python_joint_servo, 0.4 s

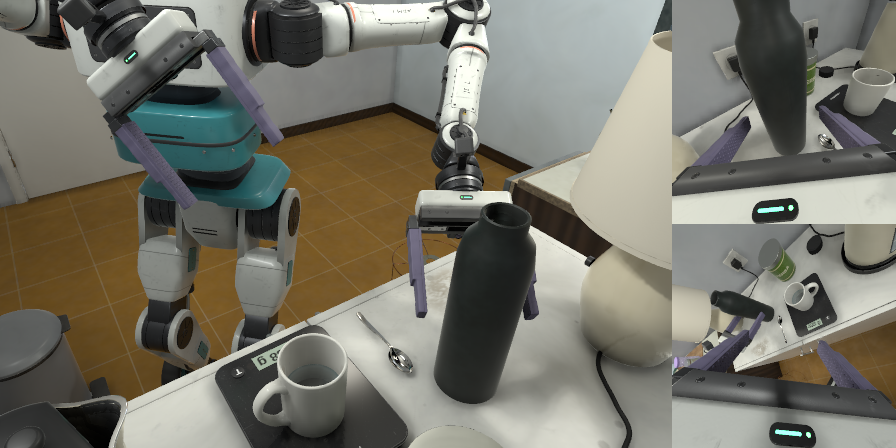R joints 115 -3 -94 81 -69 49 -104, 417 253 279, 13 62 -77, 20 -78 -59, 128. L joints 83 119 -112 120 -1 -13 -95, 414 568 112, 88 16 -45, 18 -98 0, 128. Torso joints 348. Camera 887 475 539, -81 -16 -56, -20 98 1
right.servo_j([1.998, -0.057, -1.646, 1.422, -1.209, 0.858, -1.810])
right.gripper.move(0.128)
left.servo_j([1.455, 2.072, -1.948, 2.095, -0.016, -0.220, -1.652])
left.gripper.move(0.128)
torso.move(0.348)

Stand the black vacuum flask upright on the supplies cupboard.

left.servo_j([1.287, 2.290, -1.789, 2.245, 0.018, -0.130, -1.652])
